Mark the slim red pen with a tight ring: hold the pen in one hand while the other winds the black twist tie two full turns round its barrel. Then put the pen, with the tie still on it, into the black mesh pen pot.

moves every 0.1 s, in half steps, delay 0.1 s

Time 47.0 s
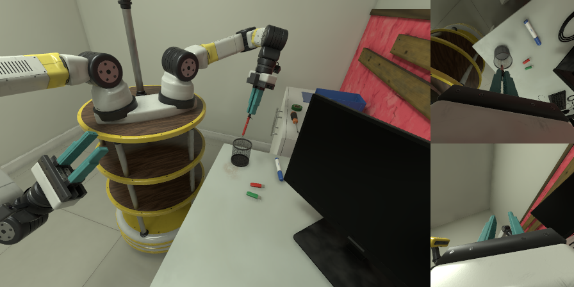C535 R441561337570434527566545440033e345542356 L539588430481595476545487412008e541535533

L492558494e511538494
L491566491e512536493
L489566490e511534492
L489564490e511534490
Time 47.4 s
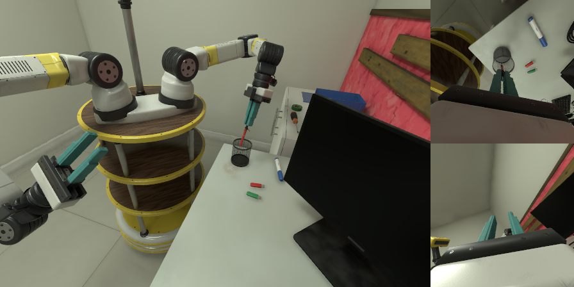C535 R441561337570434527566545440033e345542356 L537601428480595476545487412008e543542532

L491560491e511532490
L491548491e509528491
L492536494
L495522497
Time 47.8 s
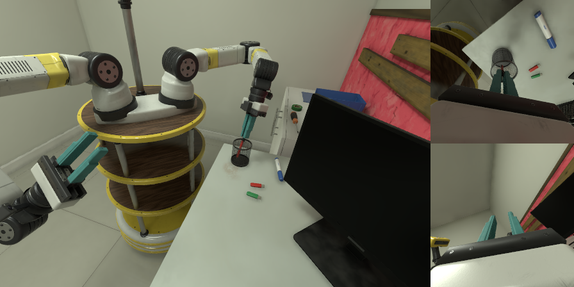C535 R441561337570434527566545440033e345542356 L535614426481595476545487412008e545549530

L498512499
hold
R499498502
hold
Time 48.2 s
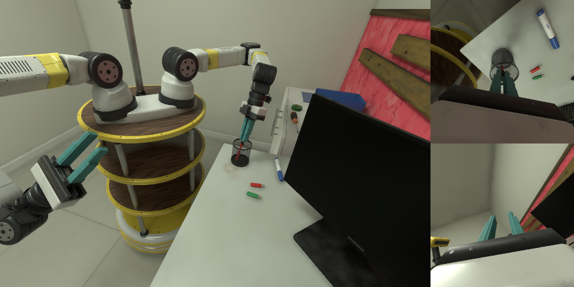C535 R441561337570434527566545440033e345542356 L535616425481595476545487412008e546551530

hold
L499498502500500500516
hold
hold
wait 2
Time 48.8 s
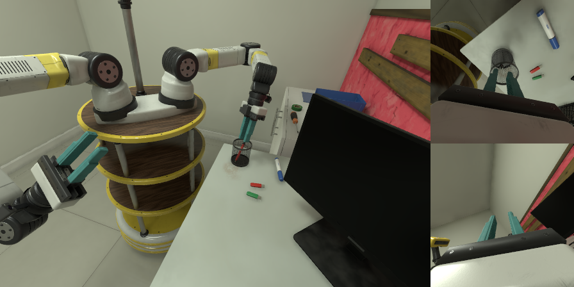C535 R441561337570434527566545440033e345542356 L535616425481595476545487412024e546550530

hold
hold
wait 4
L499492502
L501482503
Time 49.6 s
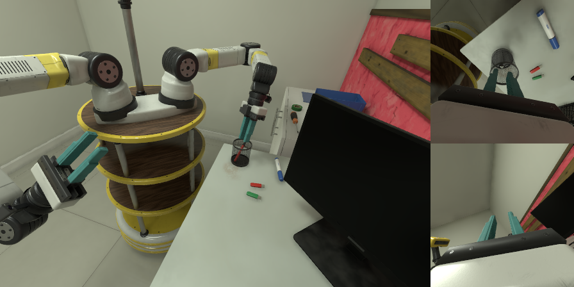C535 R441561337570434527566545440033e345542356 L535616425481595476545487412024e546550530

L502466505
L503454508e496480505
L505446509e496478505
L505440509e494470504
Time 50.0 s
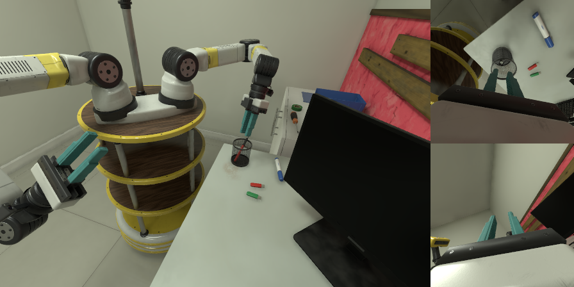C535 R441561337570434527566545440033e345542356 L536608426481595476545487412024e545546531

L506426511e492462503
L509414513e489458504
L509410513e489456504
L508412515e488456501
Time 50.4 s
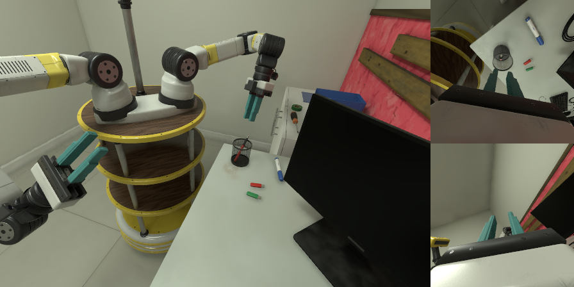C535 R441561337570434527566545440033e345542356 L538591429481595476545487412024e543538532

L507432512e492468498
L503456508
L500478504
hold
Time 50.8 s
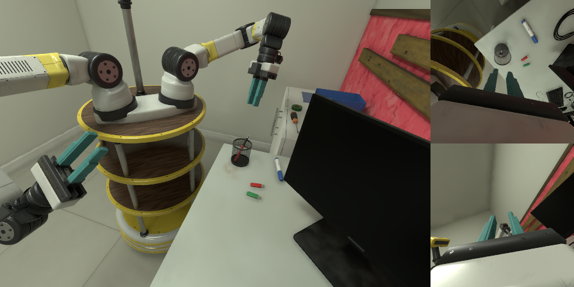C535 R441561337570434527566545440033e345542356 L539578431481595476545487412024e541531533

hold
hold
hold
hold
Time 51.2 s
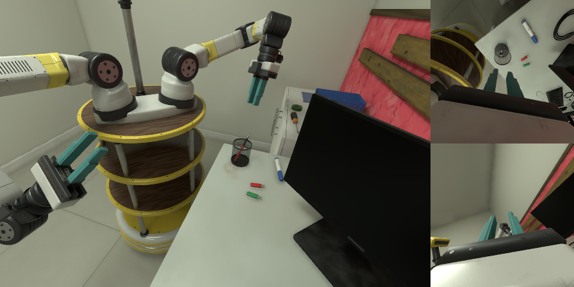C535 R441561337570434527566545440033e345542356 L539577431481595476545487412024e540530533

hold
L497500501
hold
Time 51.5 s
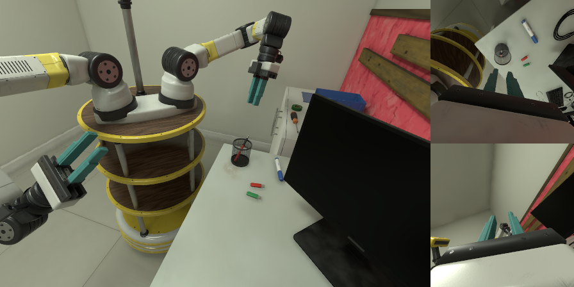C535 R441561337570434527566545440033e345542356 L539577431481595476545487412024e540530533

hold
hold
hold
hold
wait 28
done
